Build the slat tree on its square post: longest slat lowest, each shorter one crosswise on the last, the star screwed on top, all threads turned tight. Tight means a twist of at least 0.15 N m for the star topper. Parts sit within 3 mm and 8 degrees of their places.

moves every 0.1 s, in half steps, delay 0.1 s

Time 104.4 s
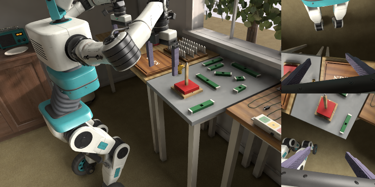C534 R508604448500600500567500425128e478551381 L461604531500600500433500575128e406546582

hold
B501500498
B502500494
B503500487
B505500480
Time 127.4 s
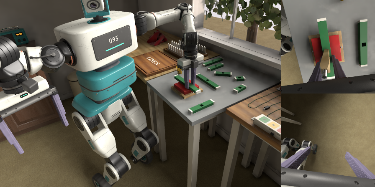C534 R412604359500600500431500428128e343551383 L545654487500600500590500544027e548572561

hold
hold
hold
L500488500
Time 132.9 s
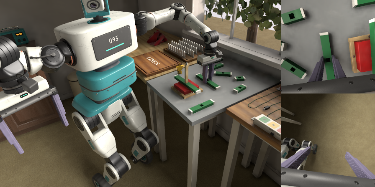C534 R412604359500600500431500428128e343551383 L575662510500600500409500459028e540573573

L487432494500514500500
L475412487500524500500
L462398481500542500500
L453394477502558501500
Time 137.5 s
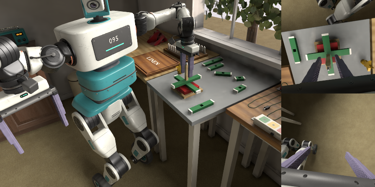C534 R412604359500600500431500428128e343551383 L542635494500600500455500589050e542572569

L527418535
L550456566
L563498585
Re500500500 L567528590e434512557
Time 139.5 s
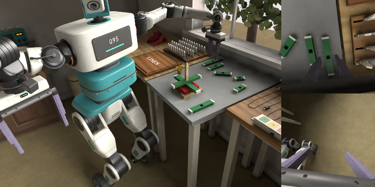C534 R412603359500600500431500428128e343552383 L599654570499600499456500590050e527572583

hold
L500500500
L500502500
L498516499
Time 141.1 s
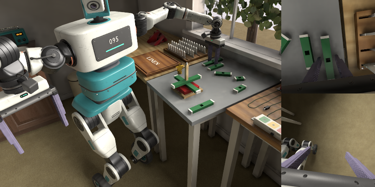C534 R412604359500600500431500428128e343552383 L600663570500600500455500589045e529573582

L500500500500500500466
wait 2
L500496500
L499480497
L494460491500498500500
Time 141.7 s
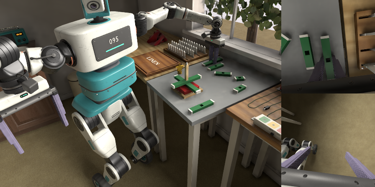C534 R412604359500600500431500428128e343552383 L600662570500600500455500589028e529572582

L478444473500490500500
L463436451500478500500e467500523
L448438431500466500500e468502522
L438446417499456502500e471500517
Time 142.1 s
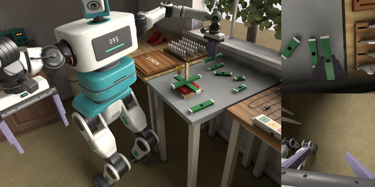C534 R412604359500600500431500428128e343552383 L595651565500600500448500585028e524572585

L432450412499450502500e478500511
L433450410499446502500e488502507
L433450410499442502500e499504502
L431450409498438503500
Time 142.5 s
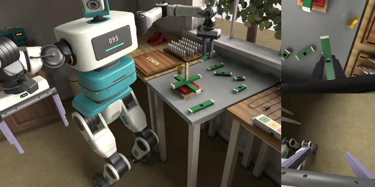C534 R412604359500600500431500428128e343551383 L581639546501600501421500561028e519572588

L431450409498438503500
L432450408499438502500
L432450408499438502500
L432450408498440503500
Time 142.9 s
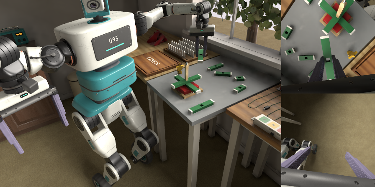C534 R412604359500600500431500428128e343551383 L566628527501600501402501519028e522572586

L431450409498442503500
L431454409499446502500
L436468413499454502500
L444482423499464502500
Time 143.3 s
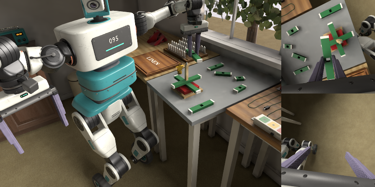C534 R412604359500600500431500428128e343551383 L552618508501600501403501476028e534571578

L456494441498474503500
L469500460498484503500
L485502480499492502500
hold
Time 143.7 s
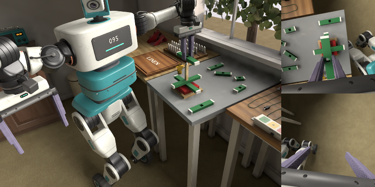C534 R412604359500600500431500428128e343551383 L542615495500600500410500456028e544569567

hold
hold
L502514501
L503528502
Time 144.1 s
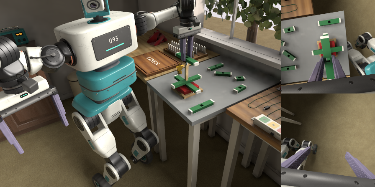C534 R412604359500600500431500428128e343551383 L541616494500600500410500455028e545569566

L503532502
L502532501
L500538500
L500546500
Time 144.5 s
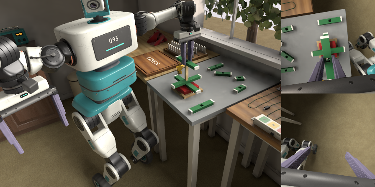C534 R412604359500600500431500428128e343551383 L542622495500600500410500455028e544570568

L500560500
L500572500
L500570500
L500560500498498499500
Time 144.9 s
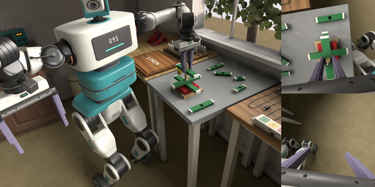C534 R412604359500600500431500428128e343551383 L542635495500600500410500456028e542572569

L500544500
L500528500
L500514500
hold
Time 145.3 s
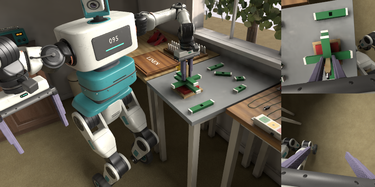C534 R412604359500600500431500428128e343551383 L542645495500600500411500455028e542573570

hold
L500502500500500500522
hold
hold
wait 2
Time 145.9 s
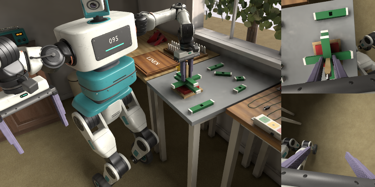C534 R412604359500600500431500428128e343551383 L542646495500600500411500455044e542573570

hold
L500488500
L500470500
L500446500
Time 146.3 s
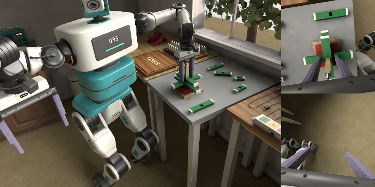C534 R412604359500600500431500428128e343551383 L542644495500600500411500455050e542573570

L500422500
L501404496502498501500
L502392489502494501500e520484475
L508410471502476501500e531482458
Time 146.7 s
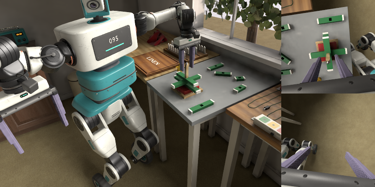C534 R412604359500600500431500428128e343551383 L542626494500600500411500454050e543571569

L515452447500452500500e543486437
L519494433502434501500e544492428
L520522431502428501500
L517542436500428500500
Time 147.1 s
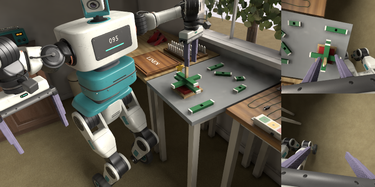C534 R412604359500600500431500428128e343551383 L545618482500600500435500424050e551568557

L515554442498428499500
L515560442498428499500
L516562441498428499500
L517566439498428499500
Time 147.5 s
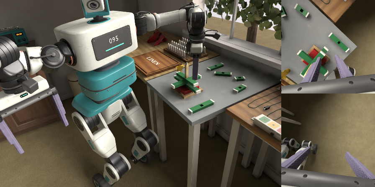C534 R412603359500600500431500428128e343551383 L548630469499600500484500401050e556571545

L517572436498428499500e515520440
L517576439498436499500e511524445
L515576450498450499500e507528451
L510566464498468499500e503524463
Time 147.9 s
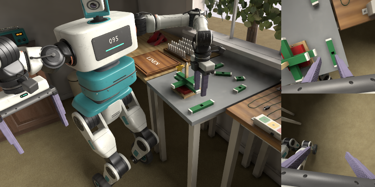C534 R412604359500600500431500428128e343552383 L552646456500600500533501406050e560576532

L506550477498482499500
L502530489498492499500
hold
L500502500
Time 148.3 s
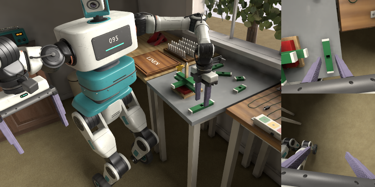C534 R412604359500600500431500428128e343551383 L553655452500600500545500411050e560580526

hold
hold
L502514501
L502530501
L500534500
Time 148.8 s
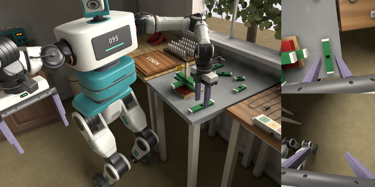C534 R412604359500600500431500428128e343551383 L553656452500600500545500411050e560580527

L498528499
L500516500
hold
hold
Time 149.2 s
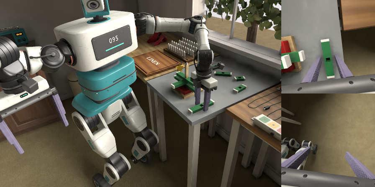C534 R412604359500600500431500428128e343551383 L553662452500600500545500410050e560583526

hold
L500500500500500500460
L500500500500500500460
L500500500500500500460
hold
L500500500500500500460
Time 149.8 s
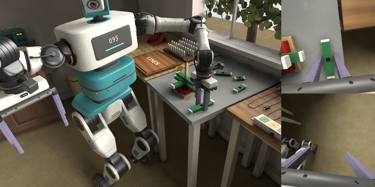C534 R412604359500600500431500428128e343551383 L553663452500600500545500410031e560583526

L500500500500500500490
L500496500500500500490
L499480502500500500490
L498458506
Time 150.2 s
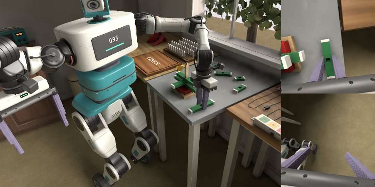C534 R412604359500600500431500428128e343551383 L553662452500600500545500410028e560583526

L495436518
L491418535
L485410553
L481408567
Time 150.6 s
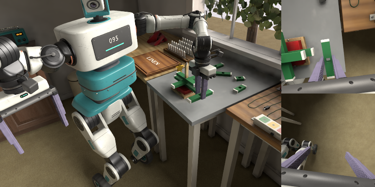C534 R412604359500600500431500428128e343551383 L552647458501600499545499411028e559578532

L480408571
L481408574
L479410577
L477418579
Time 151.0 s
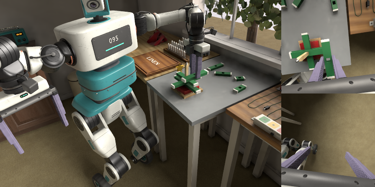C534 R412604359500600500431500428128e343551383 L548629471501600499545499411028e556571546

L478442582
L479466580
L482486565
L487498544
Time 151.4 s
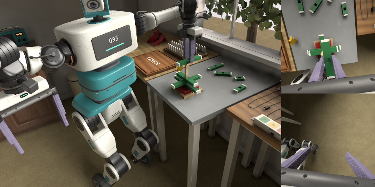C534 R412604359500600500431500428128e343551383 L543615491501600499545499411028e548569562

L494502520
L498502506
hold
hold
hold
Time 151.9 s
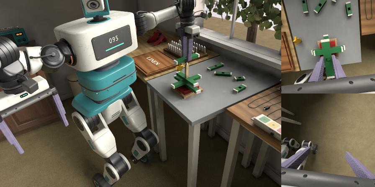C534 R412604359500600500431500428128e343551383 L542616495500600500545500410028e544569567

hold
L501500498
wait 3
L500514500500498500500
L500526500
